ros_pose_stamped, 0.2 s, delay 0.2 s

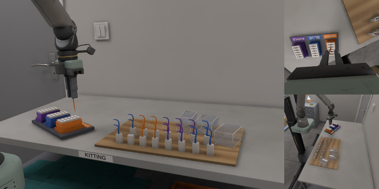R 442 -6 138, -1 -2 -100, -41 -91 2, 19. Base. Camera -343 -639 359, 88 41 -23, 41 -91 -5
pose: {position: {x: 0.4420, y: -0.0063, z: 0.1382}, orientation: {x: 0.978, y: -0.209, z: -0.003, w: 0.010}}
gripper: {position: 0.0187}
base: {forward: 0.0000, left: 0.0000, turn_left: 0.000}

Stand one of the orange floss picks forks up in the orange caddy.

pose: {position: {x: 0.4420, y: -0.0068, z: 0.1292}, orientation: {x: 0.977, y: -0.212, z: -0.002, w: 0.010}}
gripper: {position: 0.0172}
